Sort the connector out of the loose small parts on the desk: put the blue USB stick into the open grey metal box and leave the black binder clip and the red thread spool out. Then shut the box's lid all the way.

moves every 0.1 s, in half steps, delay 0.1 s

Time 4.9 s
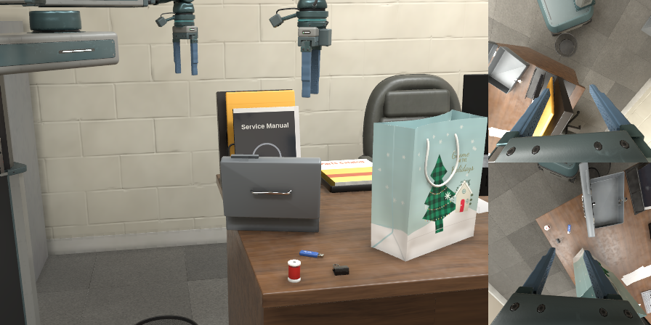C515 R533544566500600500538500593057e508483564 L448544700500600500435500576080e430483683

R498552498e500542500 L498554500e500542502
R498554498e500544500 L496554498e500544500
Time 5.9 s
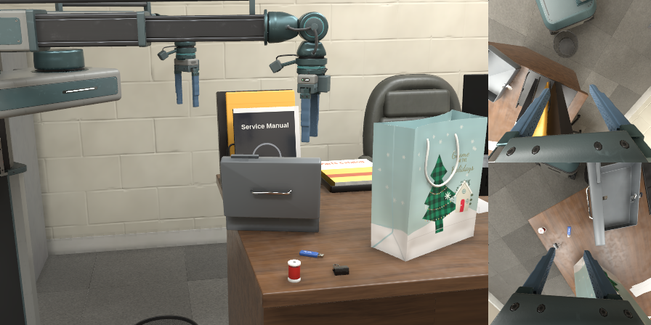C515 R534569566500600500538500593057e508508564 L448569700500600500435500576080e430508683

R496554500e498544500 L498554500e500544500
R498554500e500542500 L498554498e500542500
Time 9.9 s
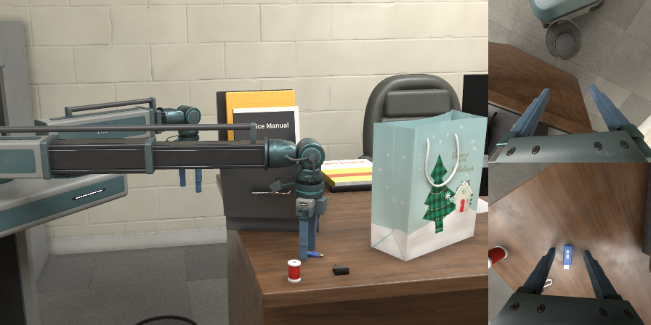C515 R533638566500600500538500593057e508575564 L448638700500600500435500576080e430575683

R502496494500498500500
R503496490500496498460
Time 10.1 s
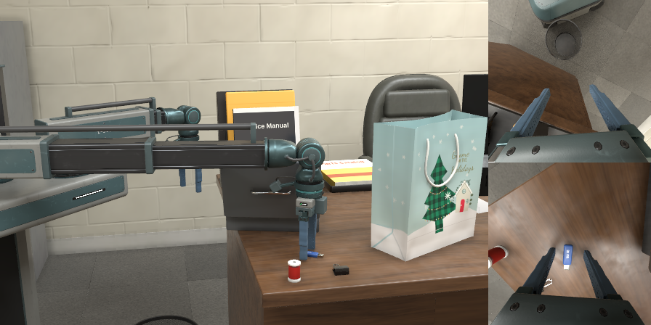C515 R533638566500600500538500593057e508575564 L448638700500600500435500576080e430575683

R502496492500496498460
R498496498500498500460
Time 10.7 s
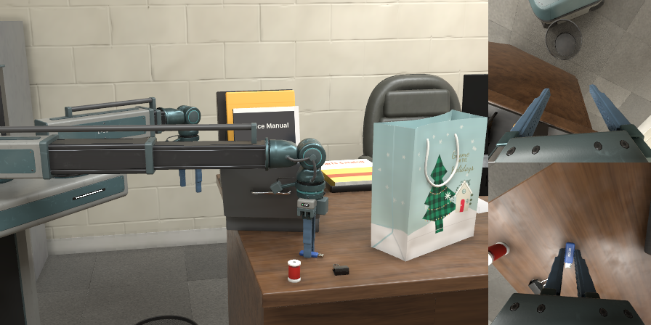C515 R534638564500600500536500593018e508575563 L448638700500600500435500576080e430575683

hold
hold
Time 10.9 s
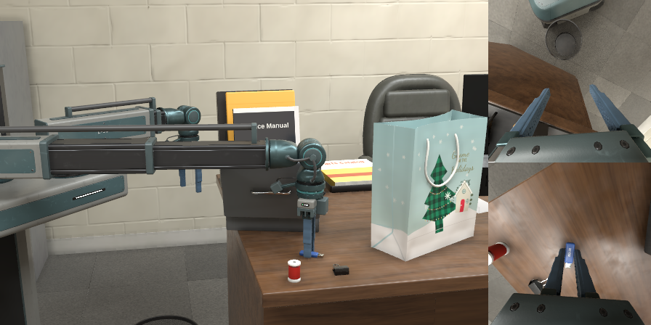C515 R534638564500600500536500593017e508575563 L448638700500600500435500576080e430575683

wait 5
R498486498e500490498 L498486498e500490500
R498470498e500474498 L498470498e500474500
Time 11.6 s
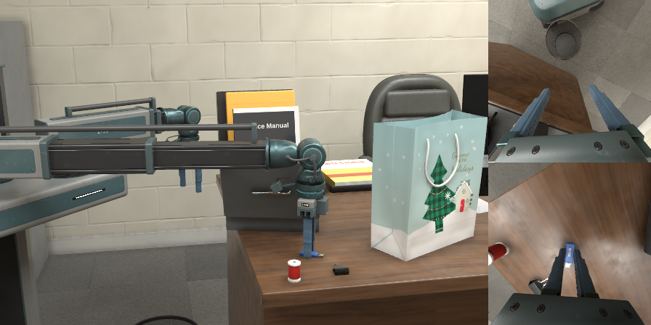C515 R534637564500600500536500593017e508574563 L448637700500600500435500576080e430574683

R498454500e500462500 L498454500e500462500
R498444500e500456500 L498446500e500456502
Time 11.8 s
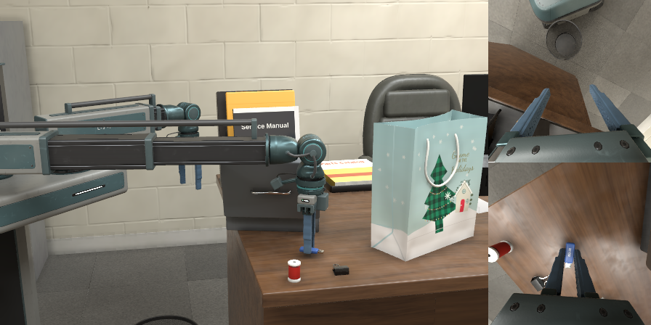C515 R534633564500600500536500593017e508570563 L448633700500600500435500576080e430570683

R498440500e500456500 L498440500e500456502
R498440500e500456500 L498440500e500456500
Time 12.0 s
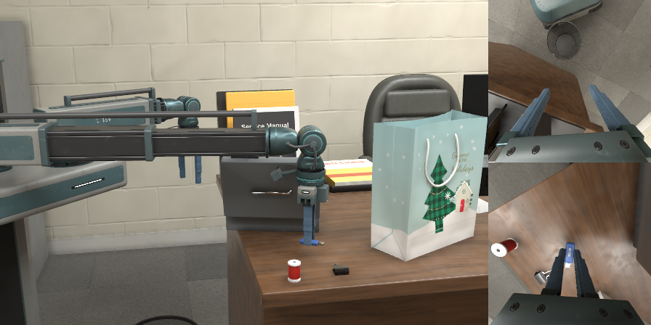C515 R534627564500600500536500593017e508564563 L448627700500600500435500576080e430564683

R498446500e500458500 L498446500e500458500
R498458500e500462500 L498458498e500462500
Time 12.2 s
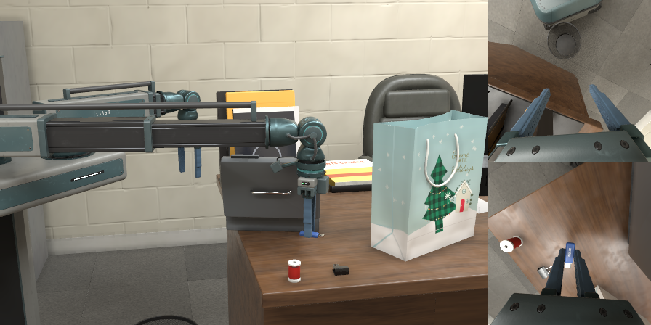C515 R534622564500600500536500593017e508560563 L448622700500600500435500576080e430560683

hold
hold
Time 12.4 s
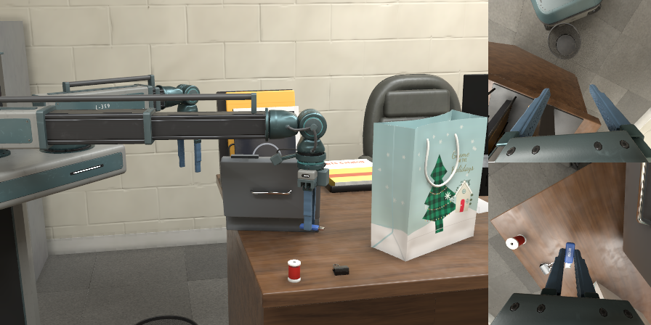C515 R534620564500600500536500593017e508557563 L448620700500600500435500576080e430557683

hold
L498498500
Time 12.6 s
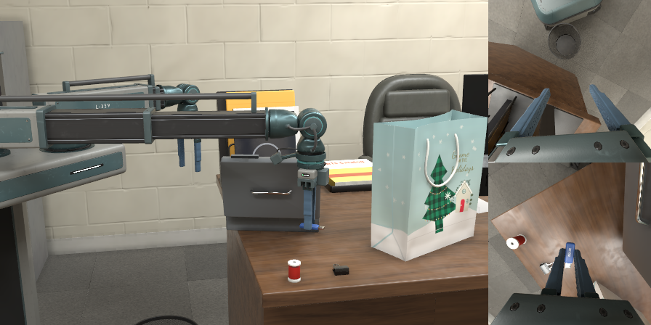C515 R534620564500600500536500593017e508557563 L448620700500600500435500576080e430557683

hold
R500496500502502498500
R502496500504506492500
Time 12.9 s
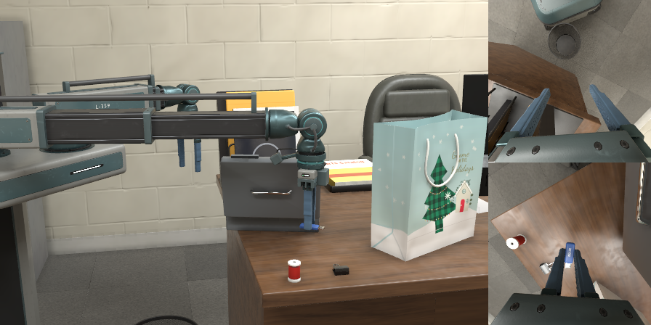C515 R534620564500600500536500593017e508557563 L448620700500600500435500576080e430557683

R506496502507512486500
R514492503515520477500
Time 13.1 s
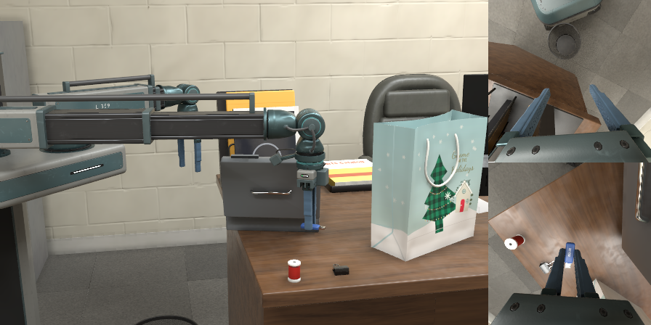C515 R535620565506600503540495592017e506557562 L448620700500600500435500576080e430557683

R520486505520528469500
R524476507526538463500
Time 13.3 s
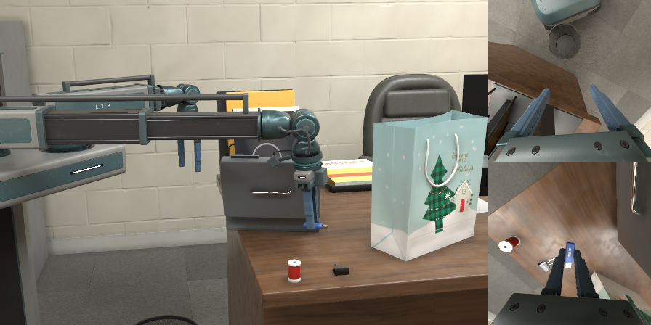C515 R537619565517598509548484586017e501557559 L448620700500600500435500576080e430557683

R529464511530544458500
R531454510534544458500
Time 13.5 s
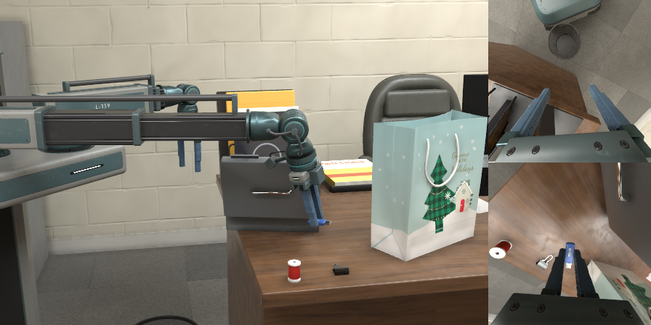C515 R540617566529595514556471578017e498557558 L448620700500600500435500576080e430557683

R529444511534542458500
R531434510536544456500
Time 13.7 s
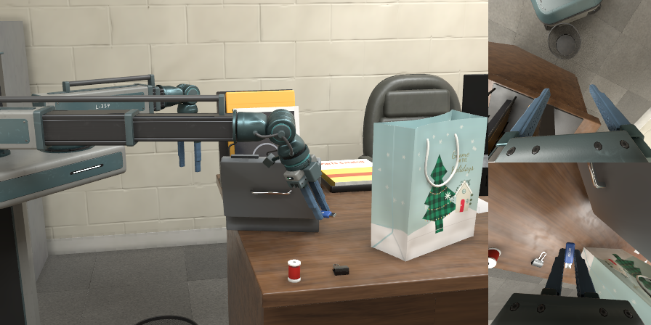C515 R544610568550584520562449559017e487557555 L448620700500600500435500576080e430557683

R531424512534540454500
R533414516528534452500
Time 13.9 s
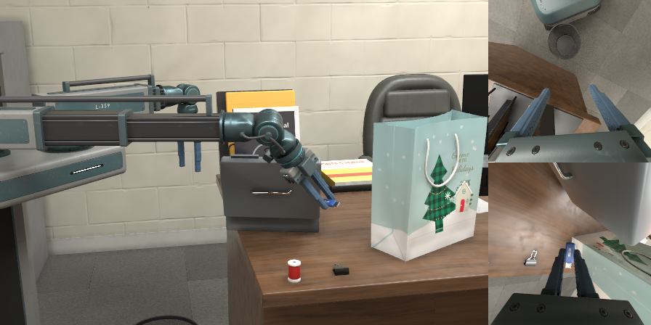C515 R548602569566572521560432542017e481557556 L448620700500600500435500576080e430557683

R531406526519528449500
R526402543503518448500
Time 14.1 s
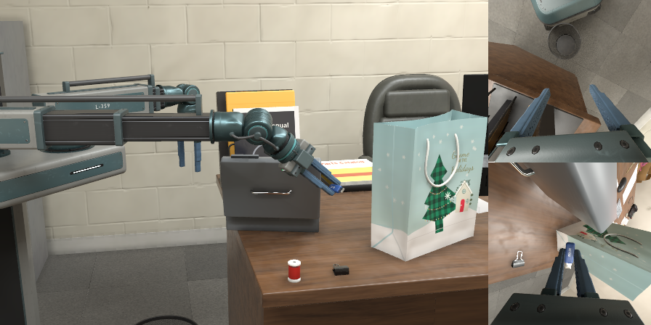C515 R551593572580557518551419529017e476557560 L448620700500600500435500576080e430557683

R517408557485506449500
R504424568466494458500
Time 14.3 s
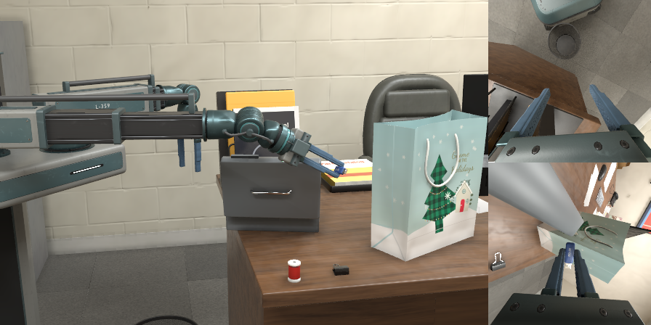C515 R554583578590541513536412532017e472557568 L448620700500600500435500576080e430557683

R492444573450484467500
R484466571441480477500
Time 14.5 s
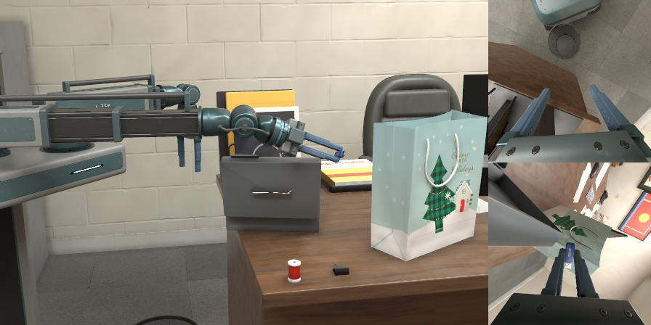C515 R553577586594532512522416549017e469557575 L448620700500600500435500576080e430557683

R477486565437480487500
R473502559434480495500
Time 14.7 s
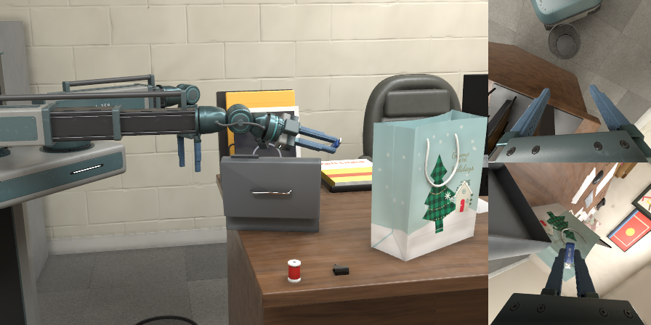C515 R551576593595529512514429569017e466557582 L448620700500600500435500576080e430557683

R471516556434478501500
R467528550434480507500
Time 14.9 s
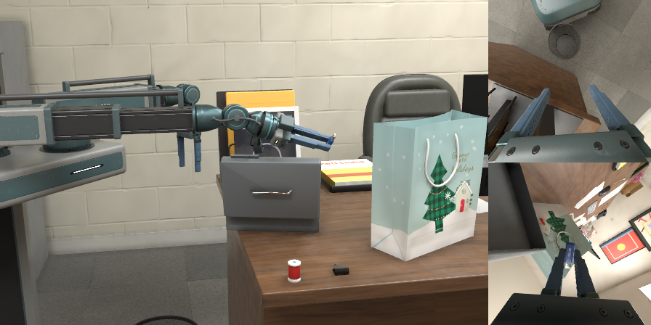C515 R548578599594532511507449586017e464557587 L448620700500600500435500576080e430557683

R458542548439482515500
R448558547447484527500
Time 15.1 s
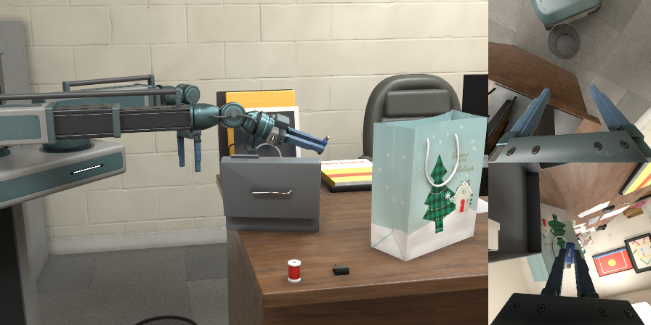C515 R543582605591539509503471596017e461557593 L448620700500600500435500576080e430557683

R440572545458488536500
R434580542474496543500
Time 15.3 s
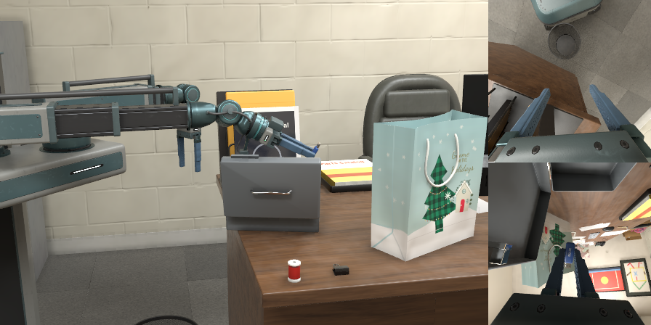C515 R537590610585552505501488599017e459557599 L448620700500600500435500576080e430557683

R430584538491504551500
R428582532505514554500
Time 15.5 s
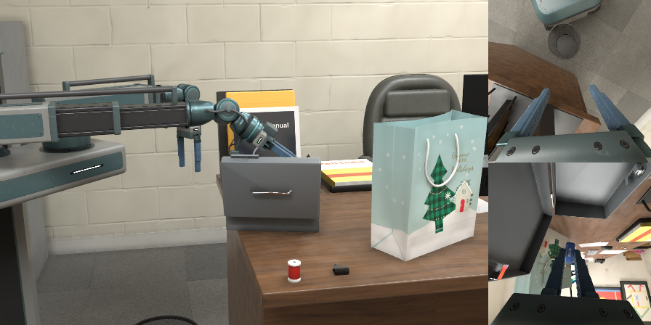C515 R530599614575567502504493600017e459557605 L448620700500600500435500576080e430557683

R427576530513522553500
R429566528519530555500
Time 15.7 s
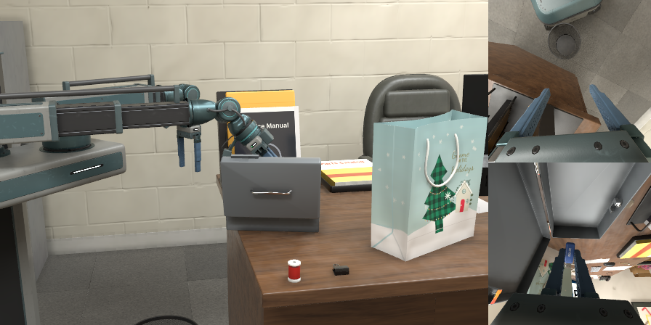C515 R522608618560580499514491599017e461557609 L448620700500600500435500576080e430557683

R431556526521536553500
R431546524517538553500
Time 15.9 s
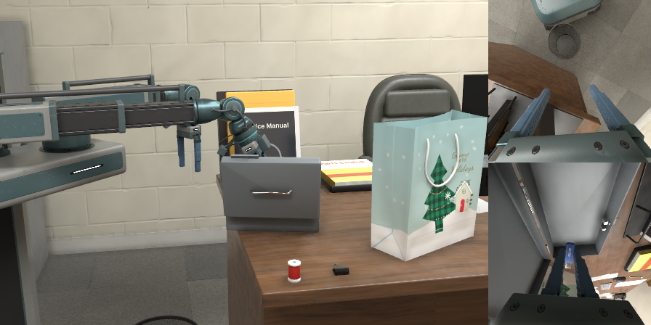C515 R515614621543590499529487595017e464557612 L448620700500600500435500576080e430557683

R433534522515538553500
R441520519511534548500
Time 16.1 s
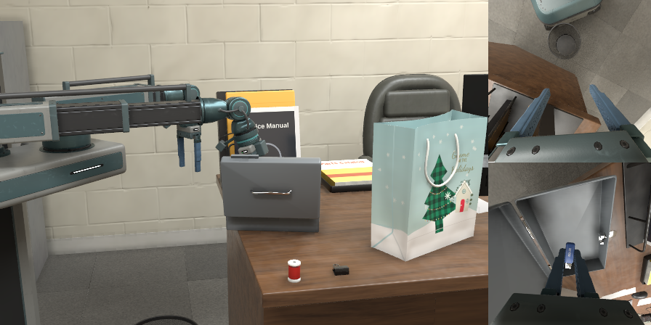C515 R507618623524597499544490589017e469557614 L448620700500600500435500576080e430557683

R451510517506526540500
R465502512501518528500
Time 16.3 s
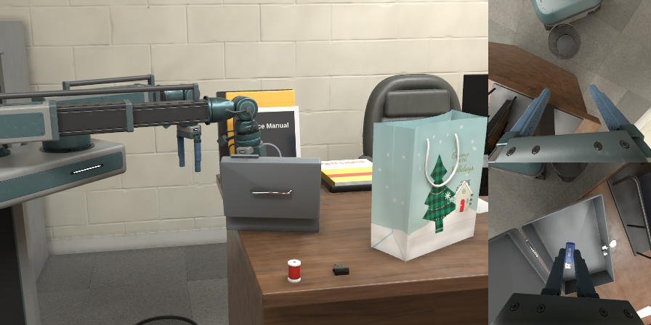C515 R502620625509600500554495584017e473557616 L448620700500600500435500576080e430557683

R478498507501510518500
R490498501500504508500
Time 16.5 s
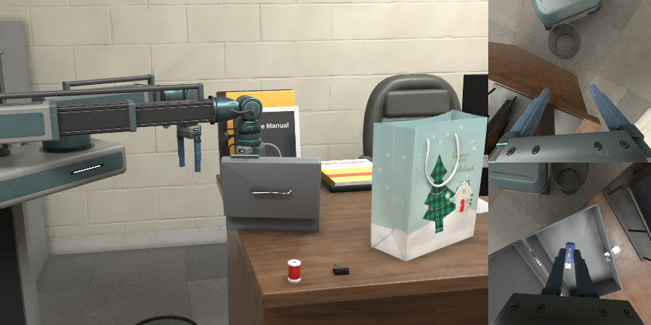C515 R500620626502600500558499582017e474557616 L448620700500600500435500576080e430557683

R496496498
hold
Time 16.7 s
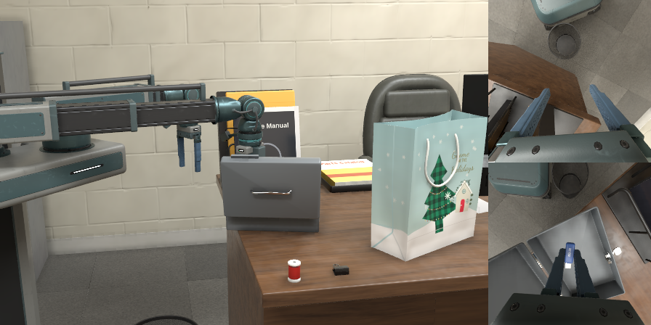C515 R499620626500600500559500581017e475557617 L448620700500600500435500576080e430557683

hold
R500500500 L498500500
R498510500e502512500 L498510500e500512502
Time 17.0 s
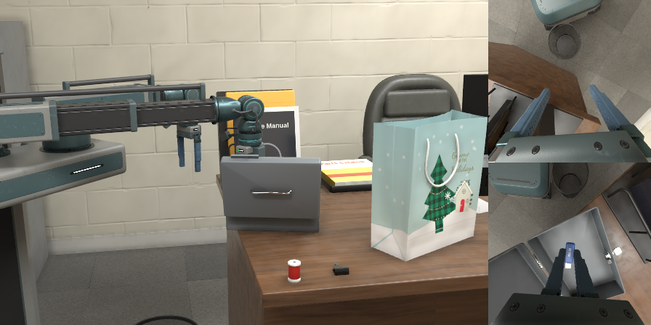C515 R499620626500600500559500581017e475557617 L448620700500600500435500576080e430557683

R498526500e500528500 L500526498e500528502
R498540498e502540500 L500540498e502540500
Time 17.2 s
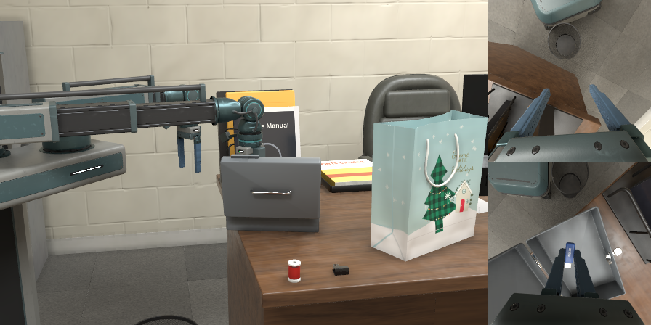C515 R499622626500600500559500581017e475560617 L448622700500600500435500576080e430560683

R500550498e502544500 L498550500e500544502
R500552498e502544500 L498552500e500544502
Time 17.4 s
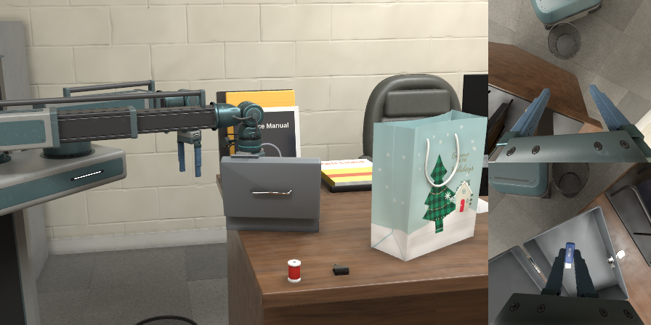C515 R499626626500600500559500581017e475563617 L448626700500600500435500576080e430563683

R498550500e502544500 L498550498e500544500
R498540500e502542500 L498540498e500542500
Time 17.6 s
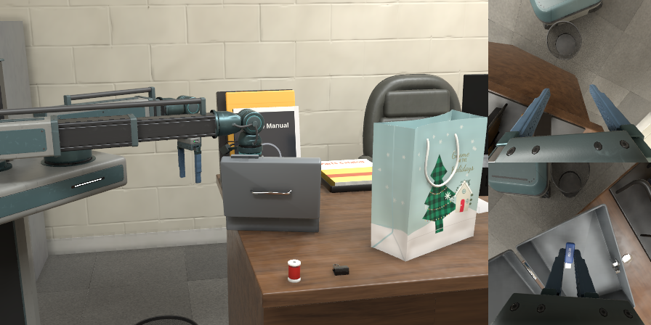C515 R499631626500600500559500581017e475568617 L448631700500600500435500576080e430568683

R498522500e502526500 L498522500e500526502
hold
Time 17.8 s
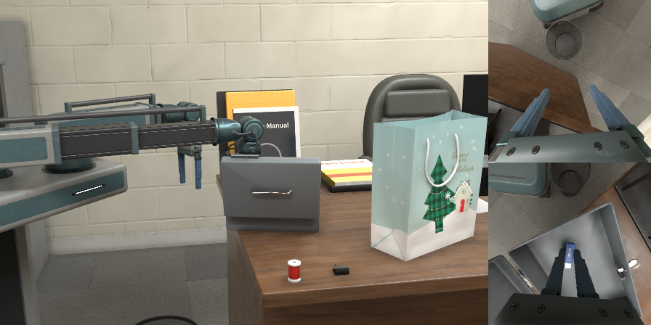C515 R499637626500600500559500581017e475574617 L448637700500600500435500576080e430574683

hold
L500496498
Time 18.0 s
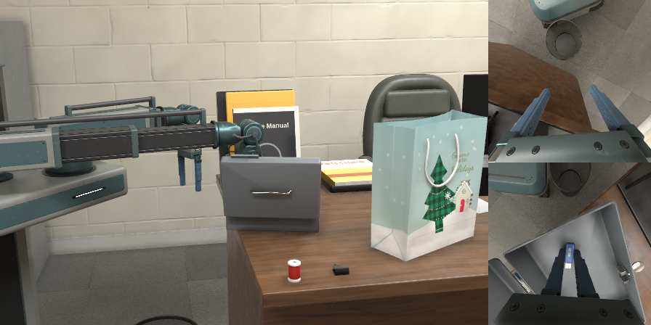C515 R499637626500600500559500581017e475574617 L448637700500600500435500576080e430574683

hold
R500498498500500500517
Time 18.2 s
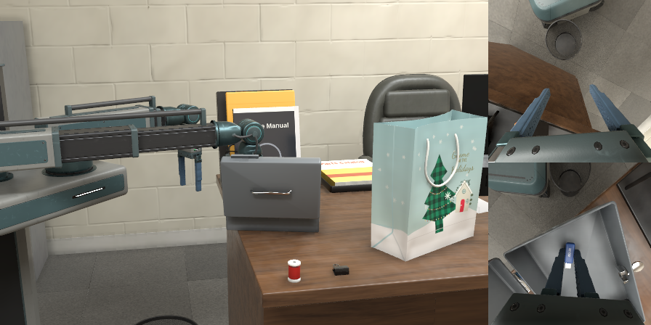C515 R499636626500600500559500581017e475574617 L448636700500600500435500576080e430574683

hold
hold
